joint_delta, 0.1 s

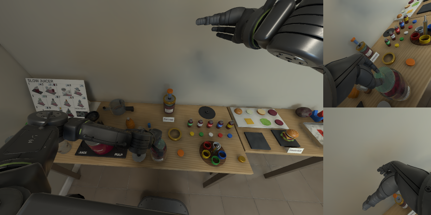R joints 99 50 -64 131 47 -72 153, 500 -65 672, 51 84 -17, 84 -53 -11, 81, tips 13 -10 103, 18 89 104, 3 90 105, -11 90 102, -24 88 86. L joints 63 42 -102 128 17 -70 87, 392 58 179, -2 -7 -100, -96 28 0, 7, tips 13 -26 104, 13 -54 105, 5 -38 52, -9 -36 47, -18 -35 43. Torso joints 881. Camera 132 9 748, 65 8 -75, 12 -99 0

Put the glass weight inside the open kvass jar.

L497499499500496500501493t502484495i503516495r500500500l500500500
